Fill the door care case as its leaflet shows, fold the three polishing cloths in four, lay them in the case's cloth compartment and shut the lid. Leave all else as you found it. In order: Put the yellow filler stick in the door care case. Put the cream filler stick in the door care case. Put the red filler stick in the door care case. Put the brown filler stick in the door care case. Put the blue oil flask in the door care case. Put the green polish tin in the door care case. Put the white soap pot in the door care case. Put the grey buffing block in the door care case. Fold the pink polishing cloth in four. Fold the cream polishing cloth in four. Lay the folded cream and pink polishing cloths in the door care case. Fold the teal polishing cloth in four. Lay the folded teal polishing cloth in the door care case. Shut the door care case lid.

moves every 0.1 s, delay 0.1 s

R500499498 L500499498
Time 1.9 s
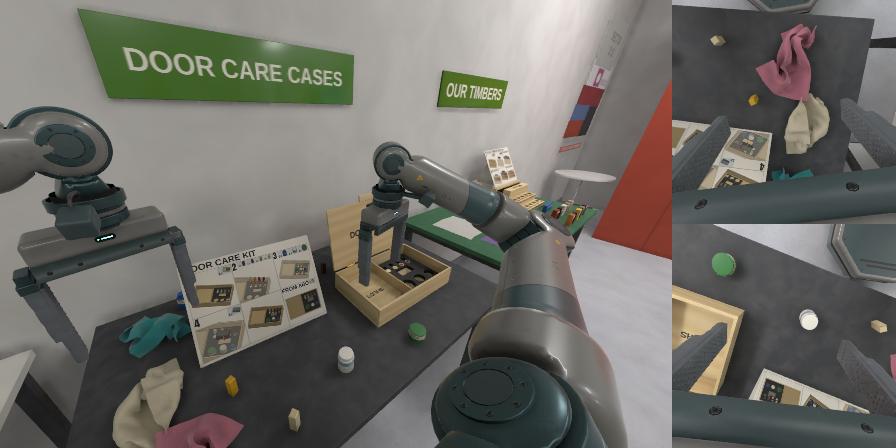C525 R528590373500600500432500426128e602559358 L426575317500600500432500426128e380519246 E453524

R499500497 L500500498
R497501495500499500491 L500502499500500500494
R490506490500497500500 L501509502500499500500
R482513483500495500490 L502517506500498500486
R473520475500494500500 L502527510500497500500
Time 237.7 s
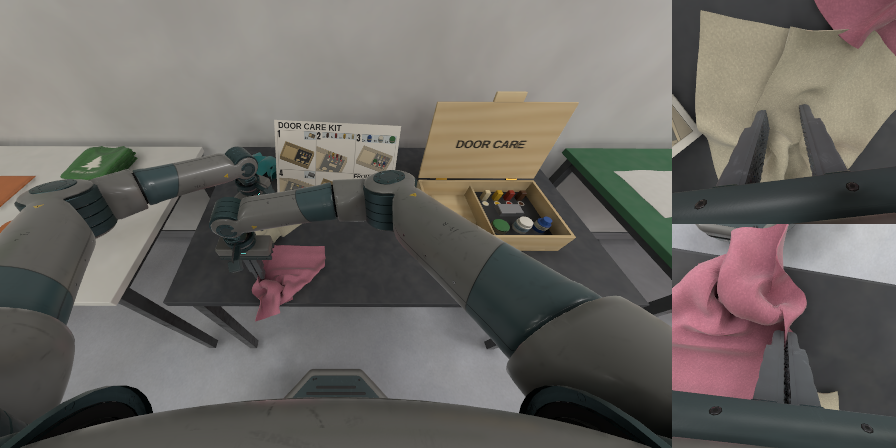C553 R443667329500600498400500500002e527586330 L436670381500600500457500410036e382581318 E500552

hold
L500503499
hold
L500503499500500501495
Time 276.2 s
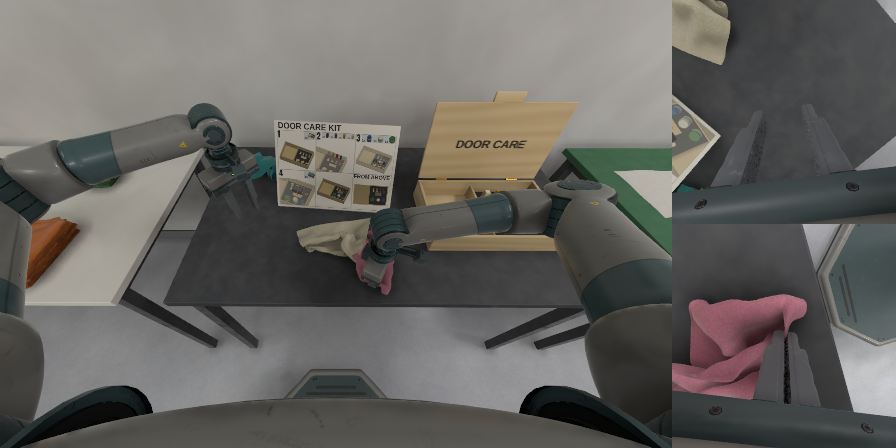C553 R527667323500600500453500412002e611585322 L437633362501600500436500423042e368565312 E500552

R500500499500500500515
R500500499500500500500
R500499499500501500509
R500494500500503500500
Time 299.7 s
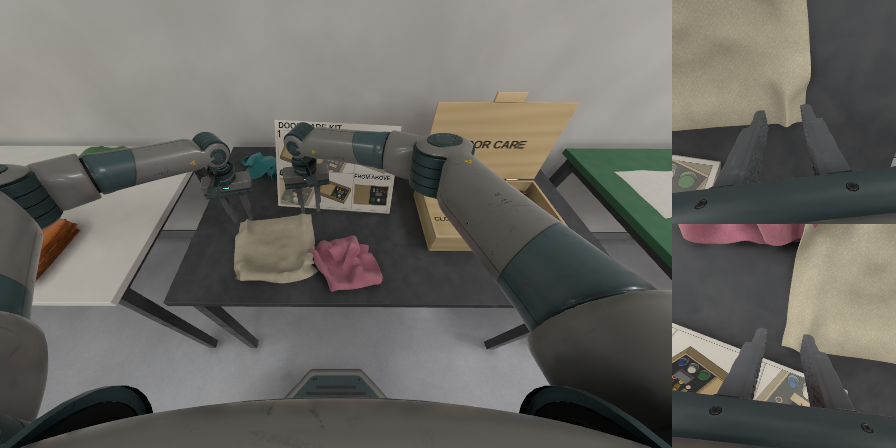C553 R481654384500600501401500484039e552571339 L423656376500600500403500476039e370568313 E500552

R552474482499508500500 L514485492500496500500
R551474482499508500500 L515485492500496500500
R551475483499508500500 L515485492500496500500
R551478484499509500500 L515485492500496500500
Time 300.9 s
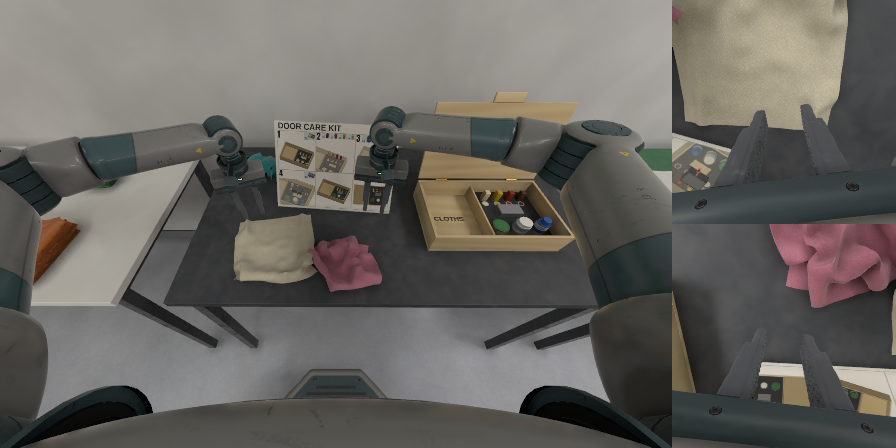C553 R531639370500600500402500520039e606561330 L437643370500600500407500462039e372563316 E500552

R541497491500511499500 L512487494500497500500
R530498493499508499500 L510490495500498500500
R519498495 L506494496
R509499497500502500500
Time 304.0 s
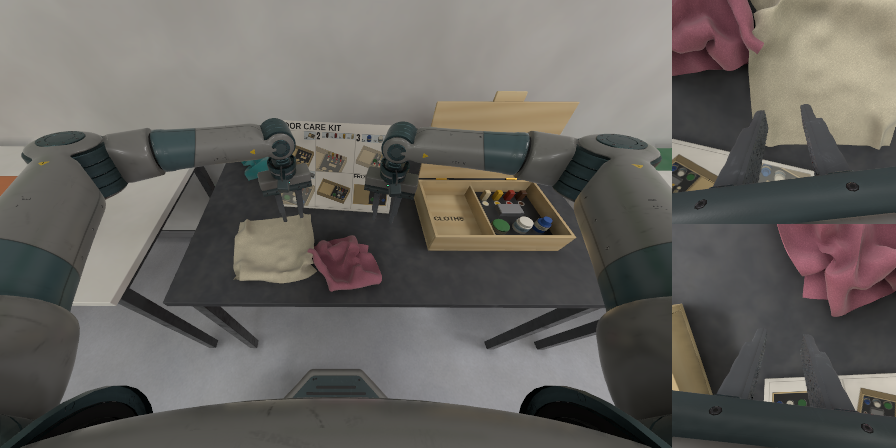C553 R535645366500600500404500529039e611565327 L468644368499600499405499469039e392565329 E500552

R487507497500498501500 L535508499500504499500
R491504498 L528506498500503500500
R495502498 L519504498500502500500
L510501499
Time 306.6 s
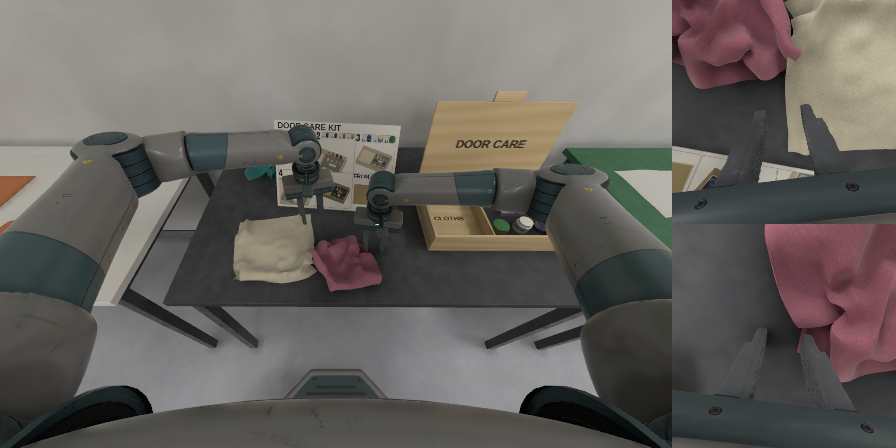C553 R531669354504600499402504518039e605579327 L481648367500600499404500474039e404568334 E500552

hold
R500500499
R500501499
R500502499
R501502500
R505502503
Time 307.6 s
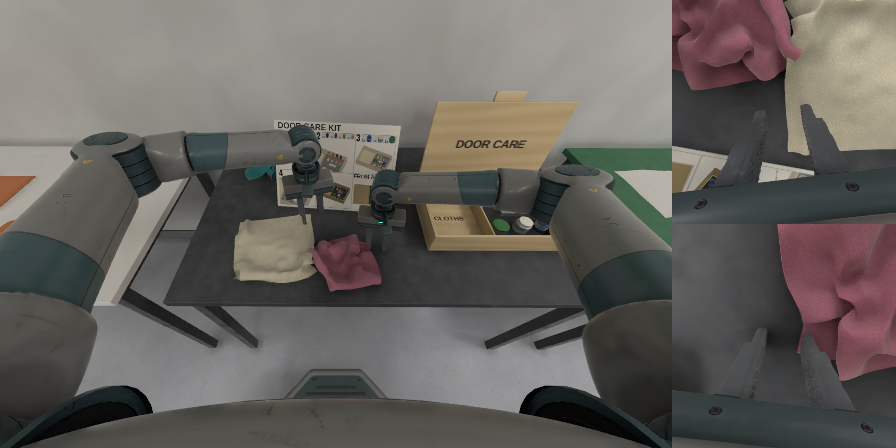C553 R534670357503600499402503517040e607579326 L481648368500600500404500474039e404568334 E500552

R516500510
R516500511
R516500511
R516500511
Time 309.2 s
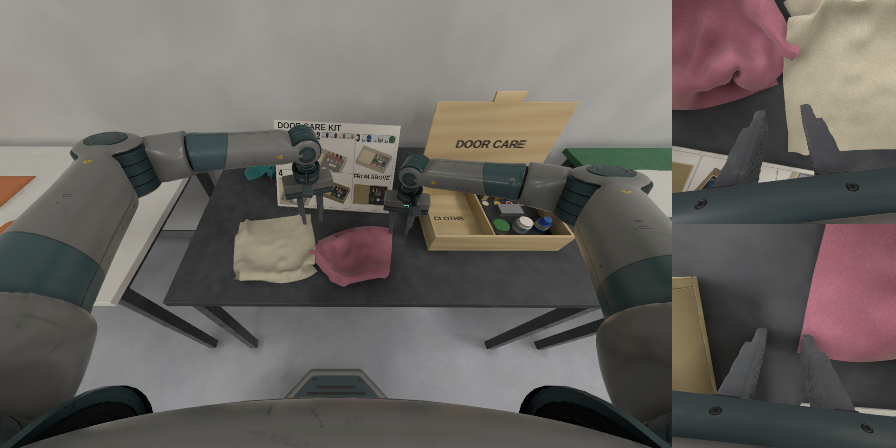C553 R555670372503600499402503517040e616576322 L481648368500600500404500474039e404568334 E500552

hold
hold
hold
hold
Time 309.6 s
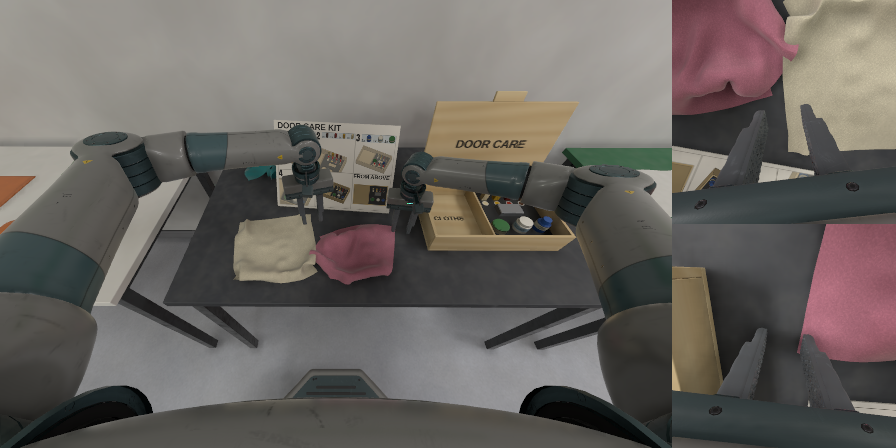C553 R556670374503600499402503517040e616576322 L481648368500600499404500474039e404568334 E500552

hold
L501500500
L504502501
L510506503500499500500
L517510504501498500500
L523513506501497500500
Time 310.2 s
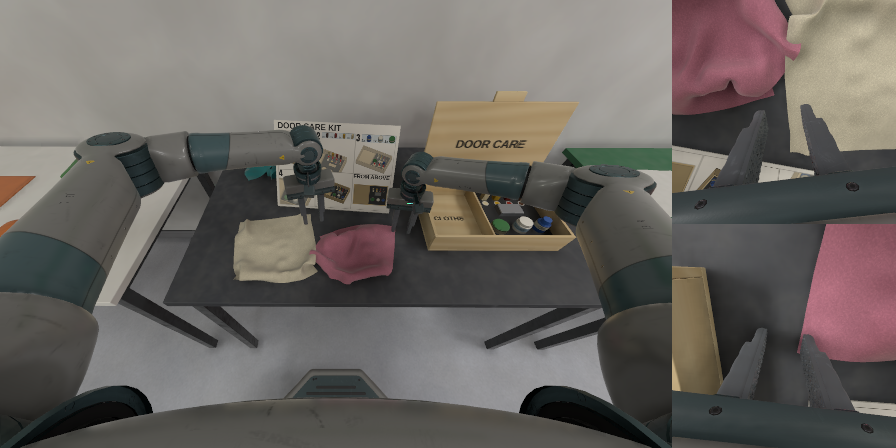C553 R557670374503600499402503518040e616576322 L483649368500600499404500473039e406569334 E500552

L527516508501496500500
L530517509500496500500
L531518509500496500500
L529517508501496500500
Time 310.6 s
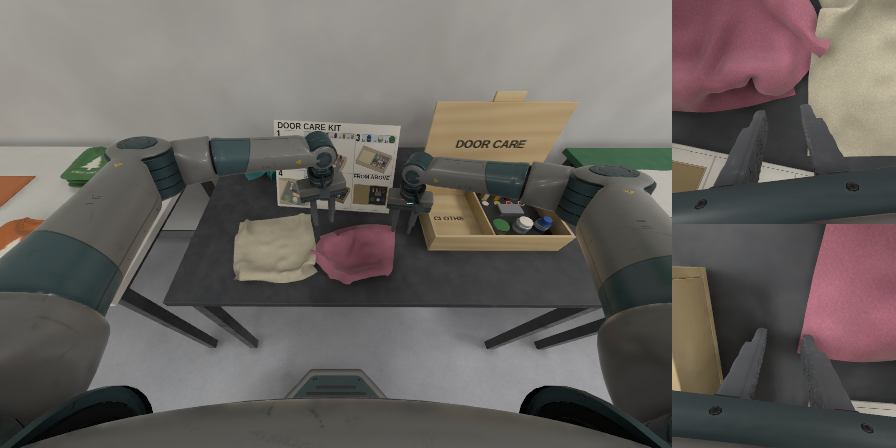C553 R557670374503600499402503518040e616576322 L491654371500600500405500469039e415572336 E500552

L526518507501496500500
L520518504
L514517503
L508517501501499499500
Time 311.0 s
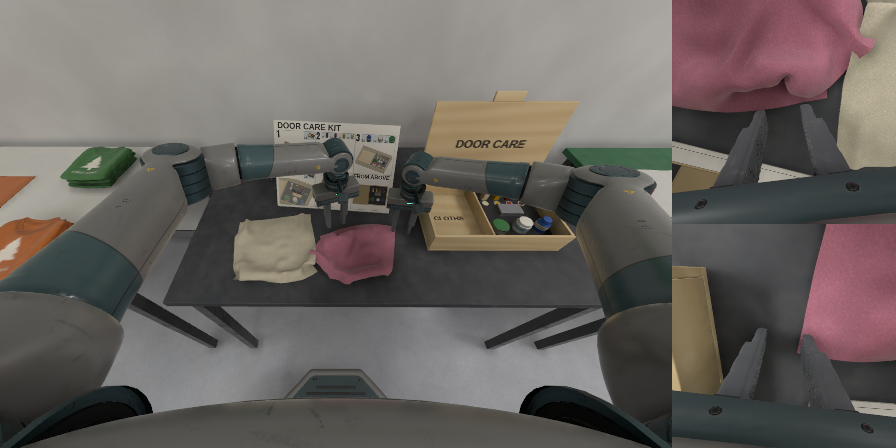C553 R556670374503600500402503518040e616576322 L500660374499600500406499465039e425576337 E500552

R500500499 L505517499
L503516498
L502513499
L502509499
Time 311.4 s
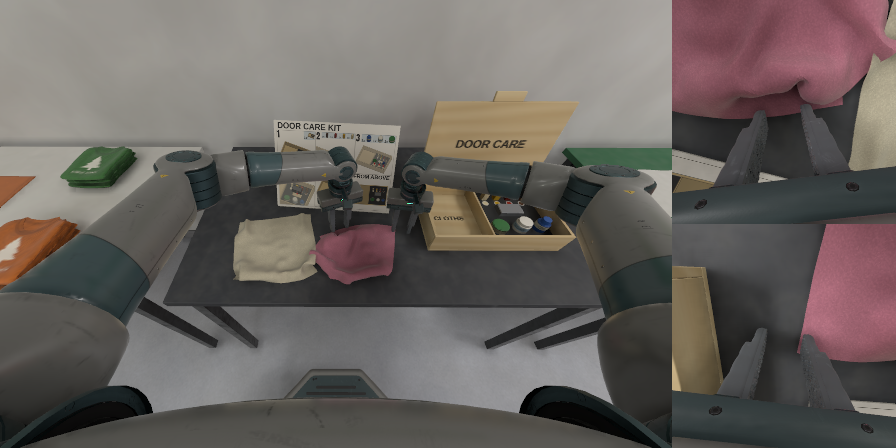C553 R557670374503600500402503518040e616576322 L503666374500600500407500464039e429580337 E500552

L501506499
hold
hold
hold
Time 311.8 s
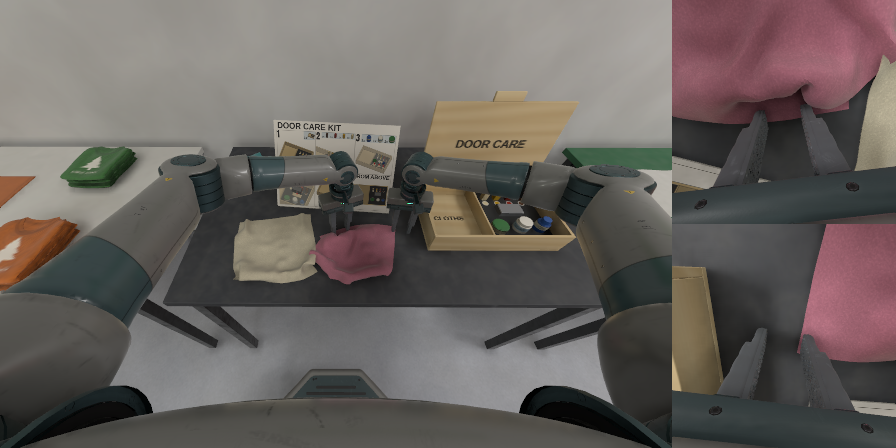C553 R556670374503600500402503518040e616576322 L504669374500600500407500464039e429581336 E500552

hold
hold
L499499499
hold
L498499499
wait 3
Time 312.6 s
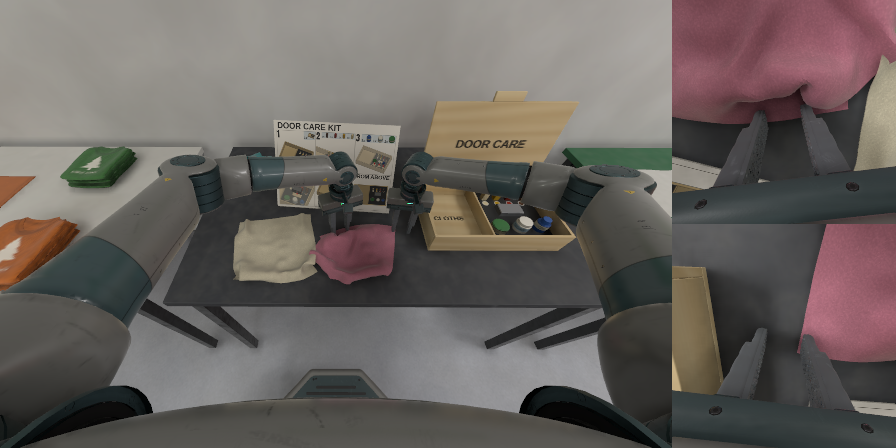C553 R557670374503600500402503518040e616576322 L503669374500600500407500464039e429581336 E500552

hold
L500500499
L500501499
L500502499
L499502500500501500500
L498502503500503500500
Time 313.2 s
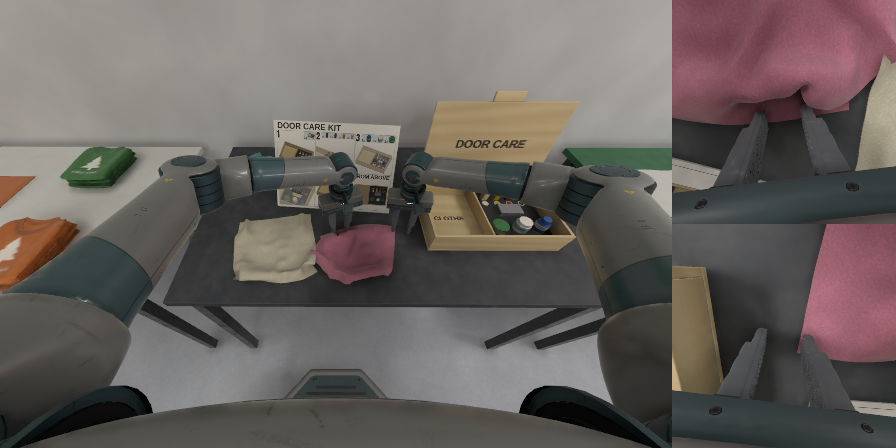C553 R557670374503600500402503518040e616576322 L503670374500600500407500464039e429582336 E500552

L498502507500505500500
L498502510500506500500
L497501512500506500500
L497501513501507500500
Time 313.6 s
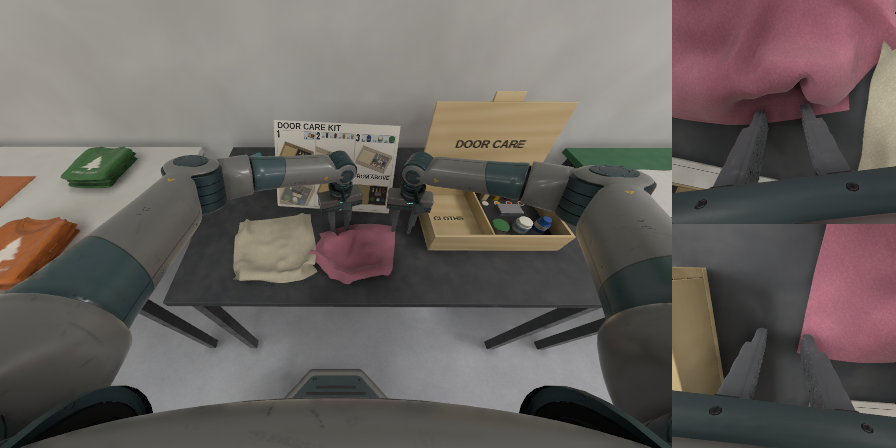C553 R557670374503600500402503518040e616576322 L503670377500600500405500470039e430582337 E500552

L497501513501507500500
L498501512501507500500
L497501512500507500500
L497501512500507500500
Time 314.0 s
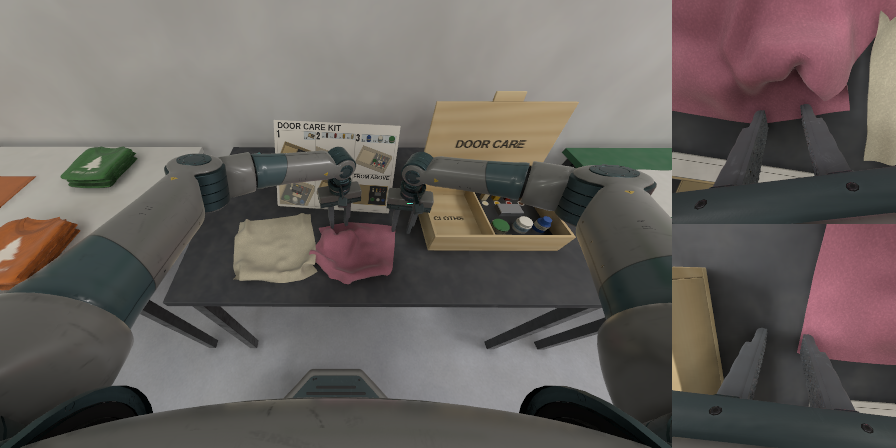C553 R557670374503600500402503518040e616576322 L503670381500600500403500477039e432581337 E500552

L497501512500507500500
L498501508
hold
L498501501501501500500
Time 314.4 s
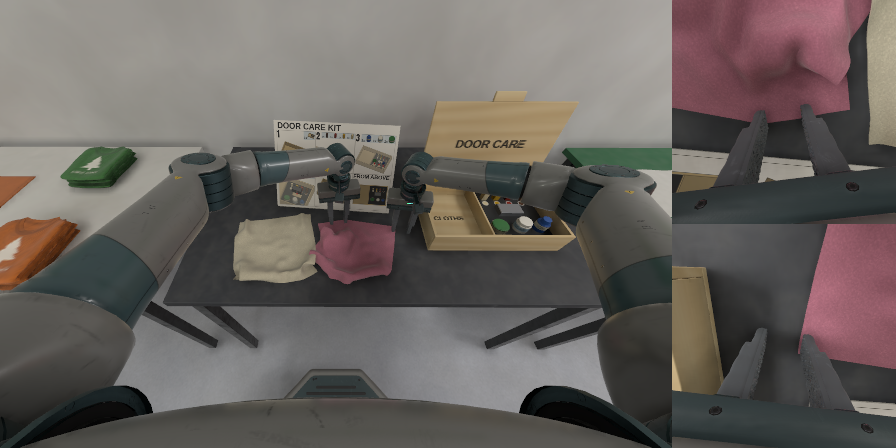C553 R557670374503600500402503518040e616576322 L502670384500600499401500484039e434581337 E500552

hold
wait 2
R499498499500500500500 L498500500
R498496499 L498498499
R495492500500500502500 L496494498
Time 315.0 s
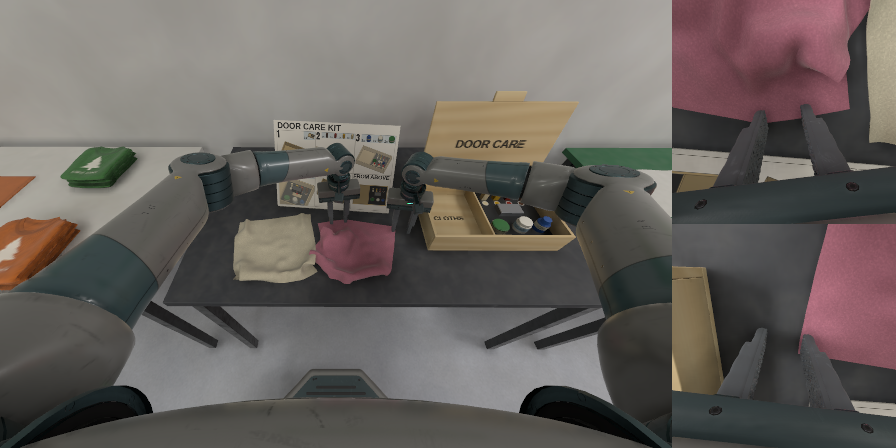C553 R556670374503600500402503518040e616576322 L502670385500600500401500485039e434581337 E500552

R490489501 L494490497
R484490501500500502500 L489489494500499501500
R478494502 L484492491
R475497502 L480496490500498500500
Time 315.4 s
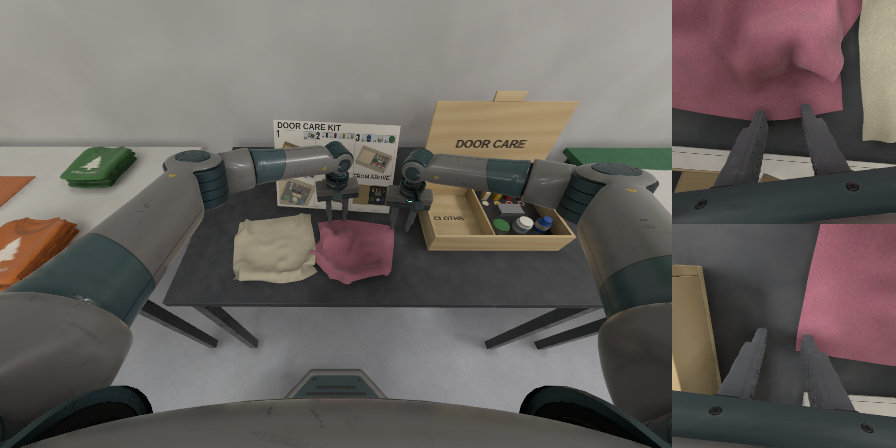C553 R554667374501600499402501518039e615575322 L500668384500600500401500485039e432579337 E500552

R474500503 L479500489
R479503502 L483503491
R485506501 L488507493
R492507501 L494507496
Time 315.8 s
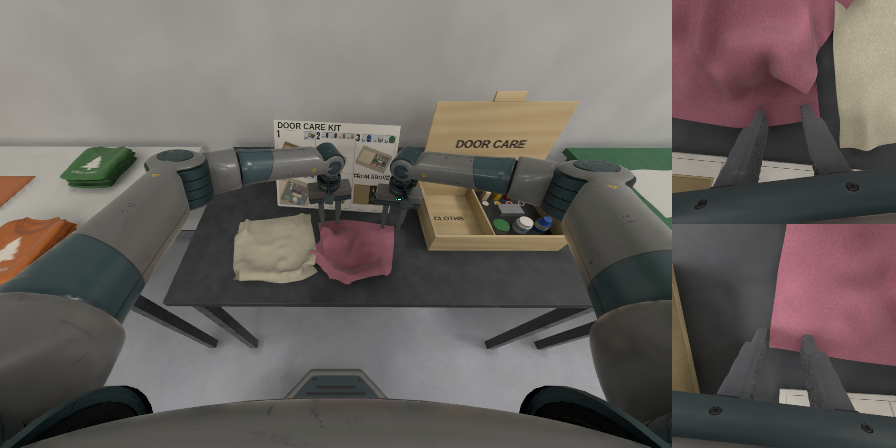C553 R546667375501600499402501518039e610576325 L494668381500600500401500483039e424579336 E500552

R496505500 L497505497
R498503500
hold
L499500499
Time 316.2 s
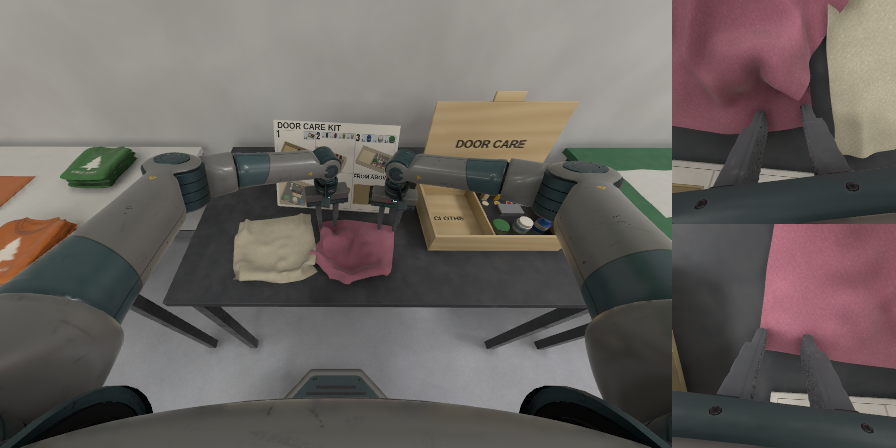C553 R544669376501600499402501518039e608577326 L492670380500600500401500483039e423580336 E500552

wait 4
R500501499 L499501499
R500502499 L499502499
R500503499 L499504499
R499504499500500500494 L500504499500500500494
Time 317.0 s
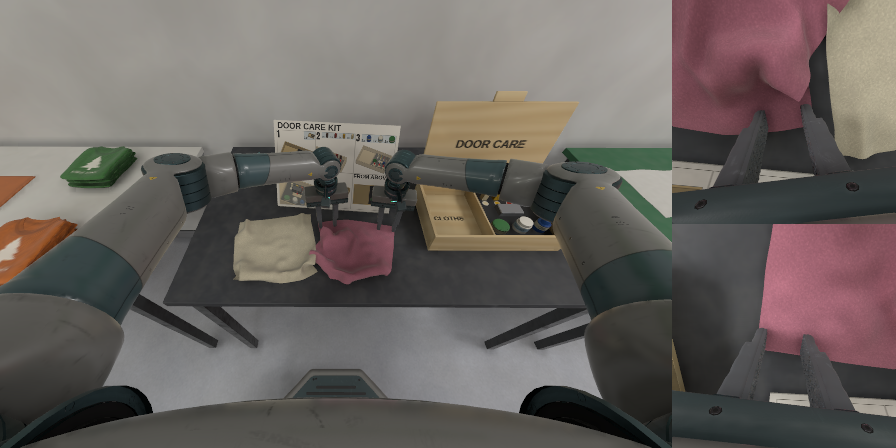C553 R544670376501600499402501518039e608578326 L492670380500600500401500483039e423580336 E500552

hold
R498503499500500500490 L501503499500500500496
R497503499 L502503499
R497503499500500500490 L502503499500500500495
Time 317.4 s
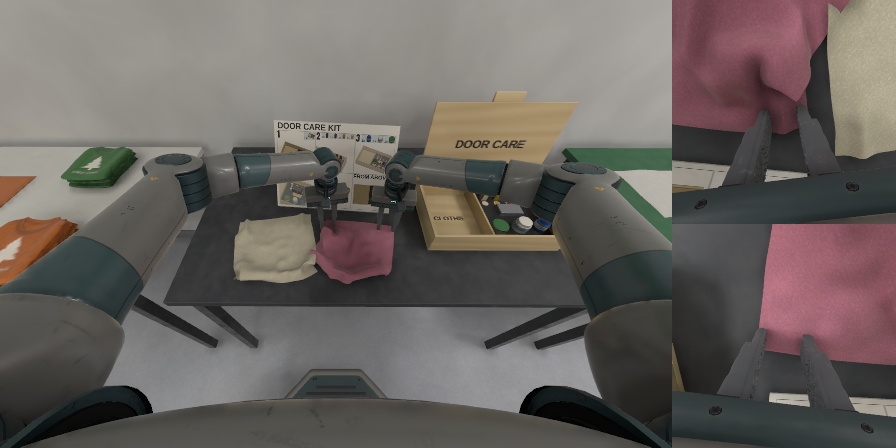C553 R544670377500600500402500518039e608578327 L493670381500600500401500483029e423580336 E500552

R497503499500500499495 L502503499
R497502499500500499490 L502503499500500500495
R497503499 L502503499
R498502499500500500496 L502502499500500501496
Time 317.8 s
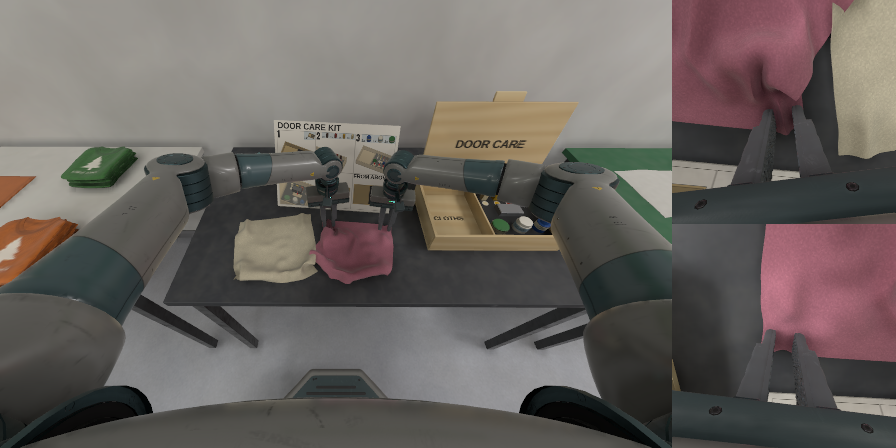C553 R543670377500600500402500517020e607578327 L494670381500600500401500483020e424580336 E500552

R497502499 L503502499
R498503499500500500495 L503503499500500500495
R497503499
R497502499500500500494 L502502499500500500494
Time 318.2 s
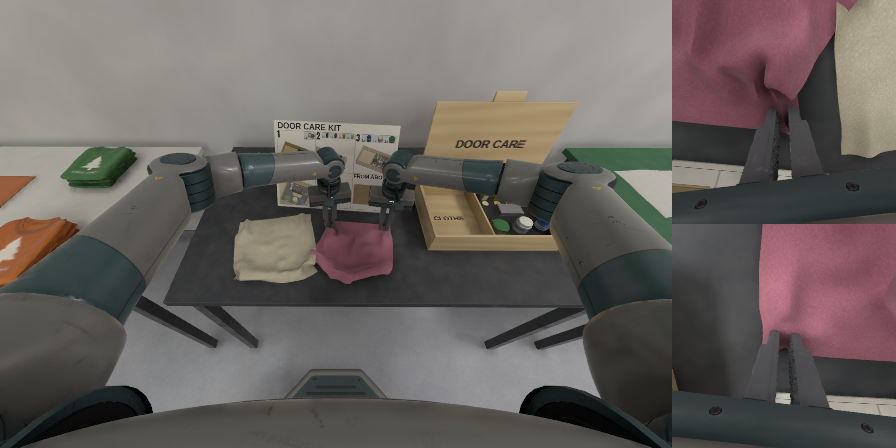C553 R542670377500600500402500517012e606578327 L495670381499600500401500483011e425580336 E500552

R495502500500500500494 L503503500500500500495
L503503500500500500495
R497503500
hold
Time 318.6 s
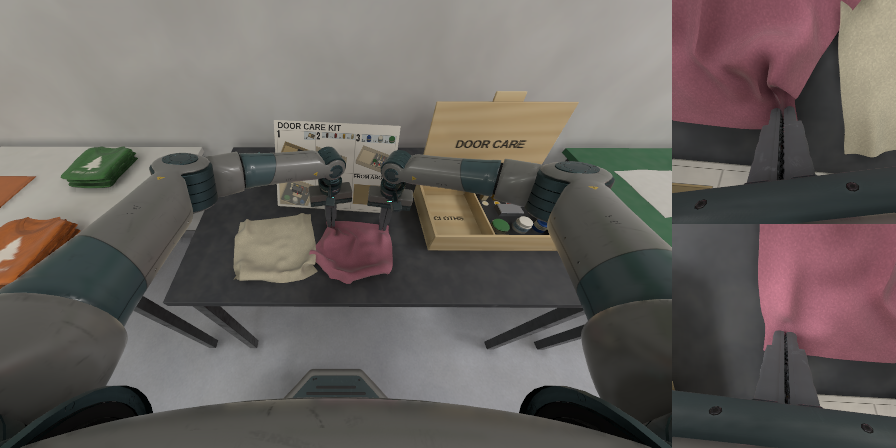C553 R541670377500600500402500517001e606578327 L496670381500600501401500483002e426580337 E500552

R499503499
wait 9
R500500499
R500500499499500500507
R500497499
R500495499499500500518
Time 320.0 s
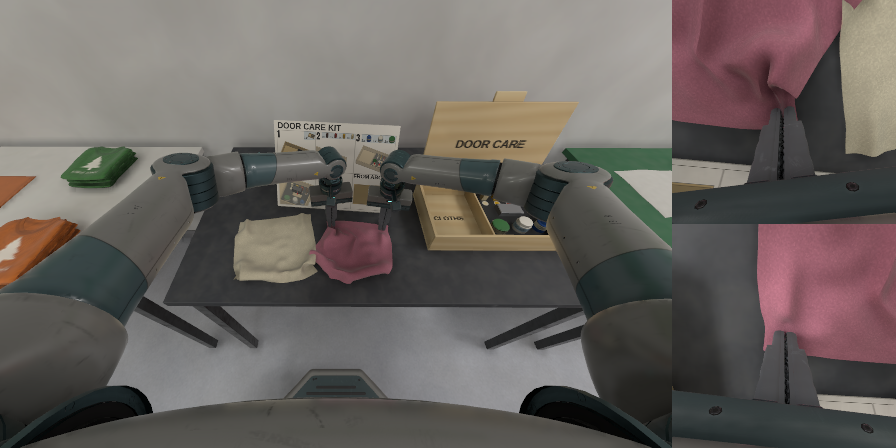C553 R540670377500600500402500517001e605578327 L496670381500600500401500483002e427580337 E500552

R501495499500500500500
R502496499500500500512
R503498499
R503498499500500500512
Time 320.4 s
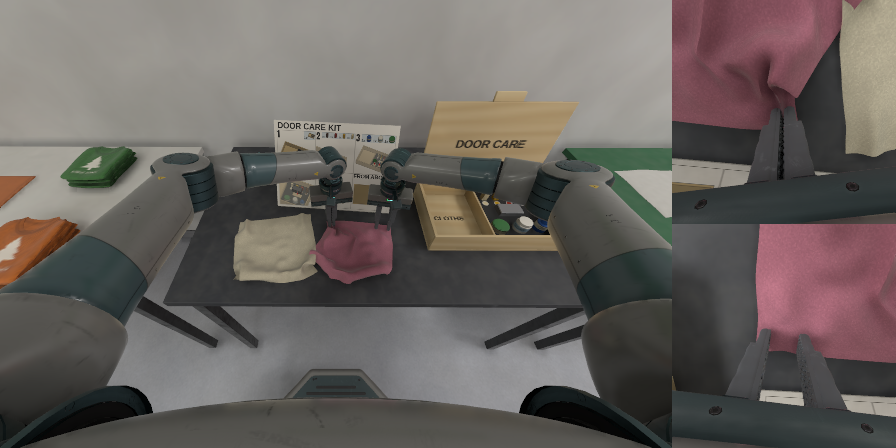C553 R541669377500600499402500517031e606578327 L496670381500600500401500483002e427580336 E500552

R503499499
R503499499500500500505
hold
R501499499
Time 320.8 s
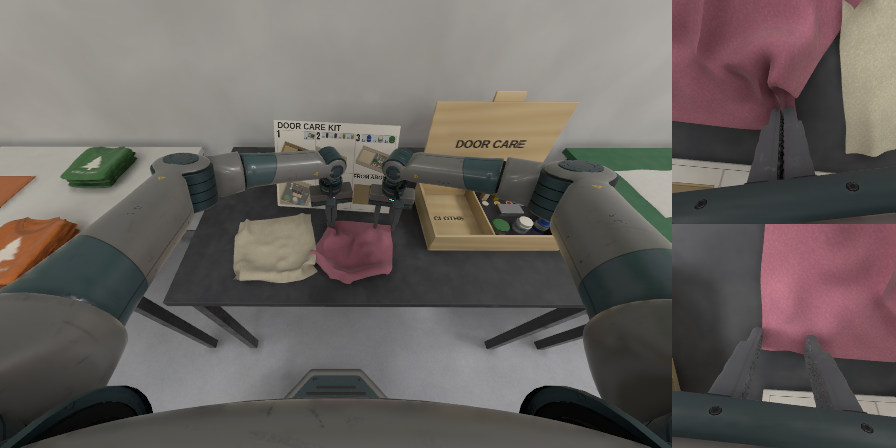C553 R542669377500600499402500517048e607577327 L496670381500600500401500483002e427580336 E500552

hold
R500499499
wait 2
R498499500501499500497
R497499500501498500496
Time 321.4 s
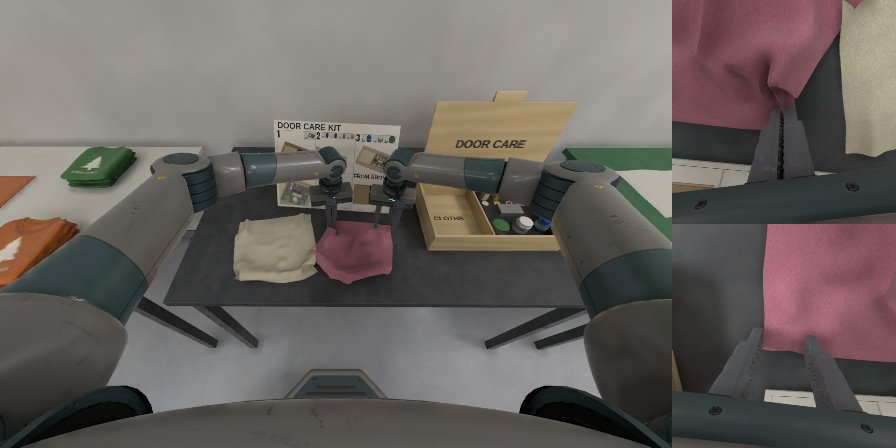C553 R542669377500600499402500517048e607577327 L496670381500600501401500483002e427580336 E500552

R495500501
R494501502501498500500
R495502501500498500500
R498502500
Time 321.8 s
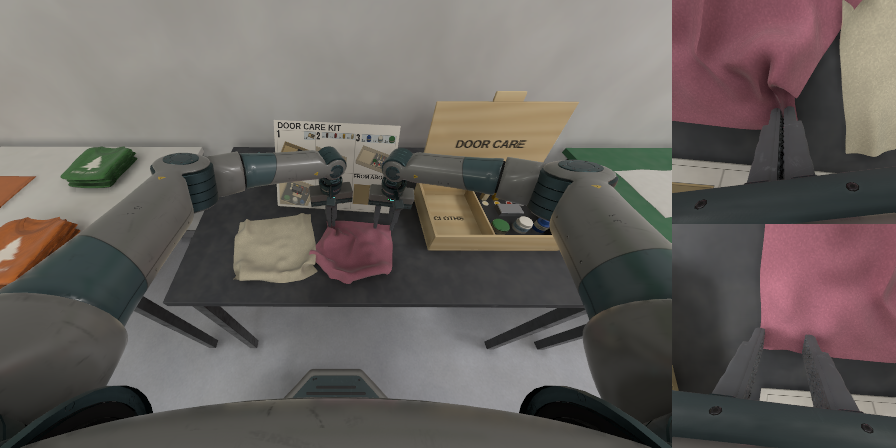C553 R541669377500600500401500515044e606577327 L496670381500600501401500483002e427580336 E500552

hold
R500501500
hold
hold
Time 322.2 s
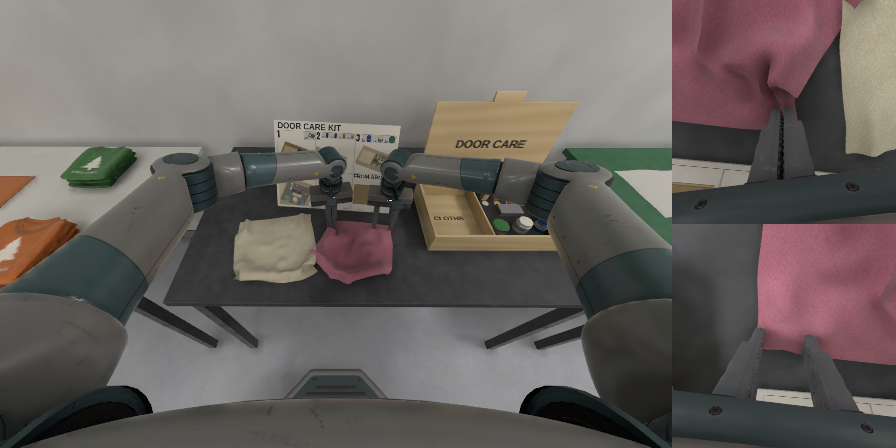C553 R541669377500600500401500514044e605578327 L496670381500600500401500483002e427580336 E500552

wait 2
R500500499
R500502499
R500503499
R499504499
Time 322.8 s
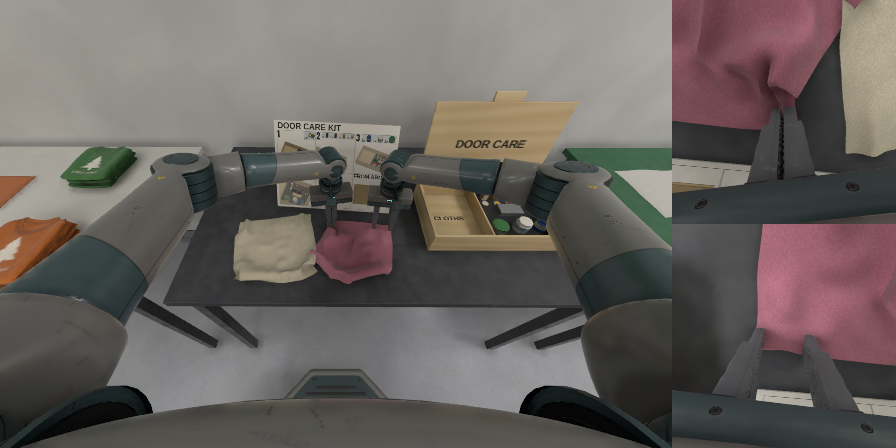C553 R541670377500600500401500514044e605578327 L496670381500600501401500483002e427580336 E500552

hold
R500504499500500500495
R499503499
hold
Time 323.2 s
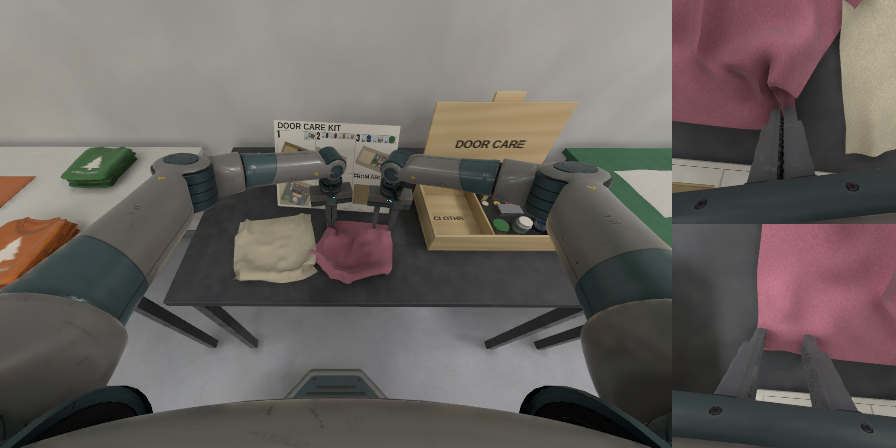C553 R540670378500600500401500514039e605578328 L496670381500600501401500483002e427580337 E500552

hold
R499502499500500500497
hold
R499503499500500499496
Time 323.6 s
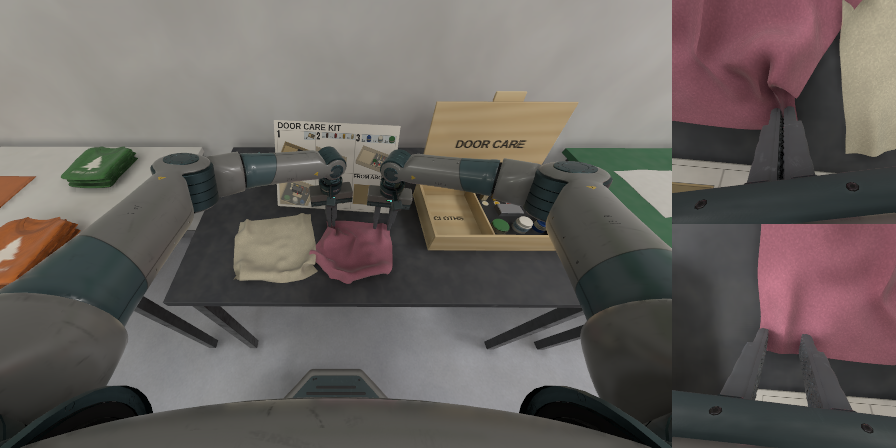C553 R540670378500600500401500514036e605578328 L496670381500600501401500483002e427580337 E500552

hold
R499502499500500500497
hold
R499502499500500500496
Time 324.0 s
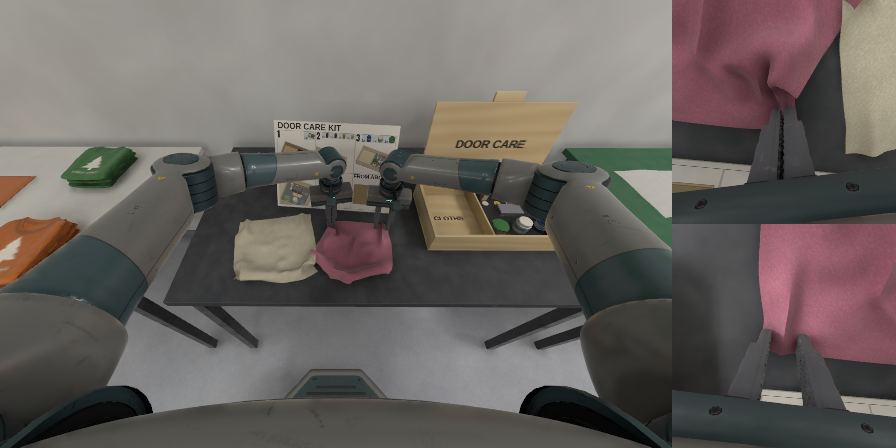C553 R540670378500600500401500514030e605578328 L496670381500600501401500483002e427580337 E500552

hold
R498502499500500499496
hold
R499503499500500500497
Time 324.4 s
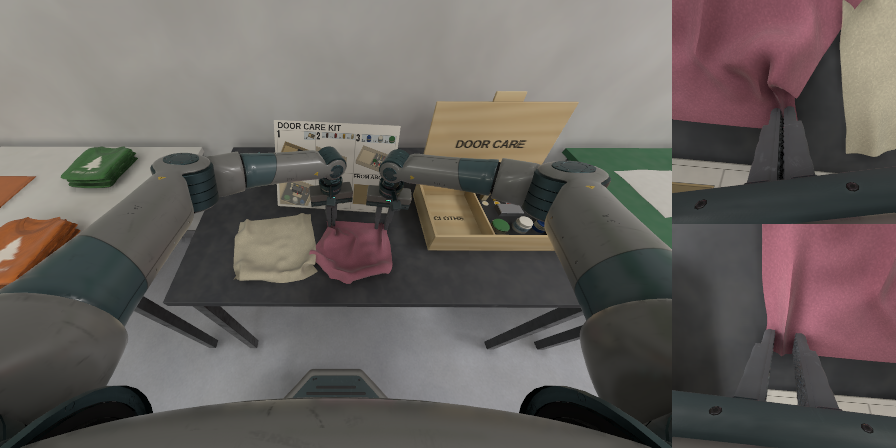C553 R540670378500600500401500514022e605578328 L496670381500600501401500483002e427580337 E500552

R499503499
R499502498500500500496
hold
R499503499500500500496
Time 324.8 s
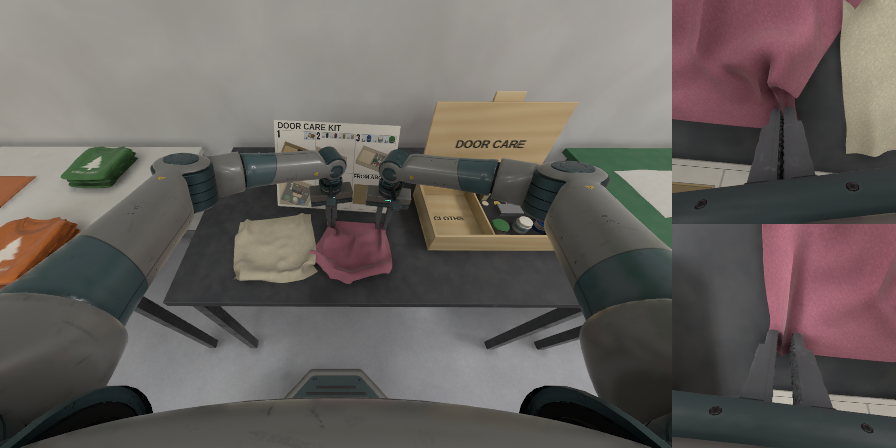C553 R539670378500600500401500514015e604578328 L496670381500600501401500483002e427580337 E500552

R499503499
R499503499500500500494
R498503499500500499494
R498502499
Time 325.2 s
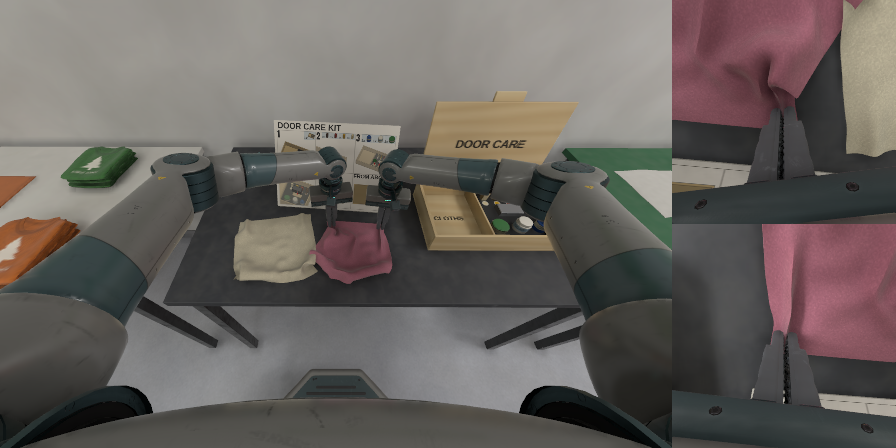C553 R539670378500600500401500514003e604578328 L496670381500600501401500483002e427580337 E500552

hold
R498503499500500500500
hold
R499503498
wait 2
L500502498
